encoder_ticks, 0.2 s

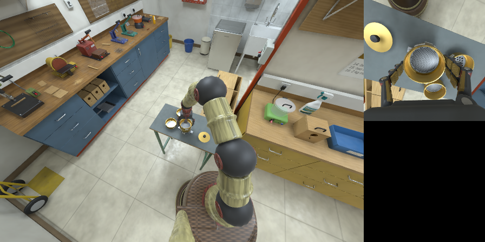R joints -17 35 30 85 0 30 17, 601 180 101, -1 0 -100, 0 100 0, 105. Torso joints 408. Camera 50 197 1025, 54 2 -84, 4 -100 0
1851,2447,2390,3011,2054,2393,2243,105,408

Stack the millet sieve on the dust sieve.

1852,2455,2377,3019,2054,2391,2242,96,408
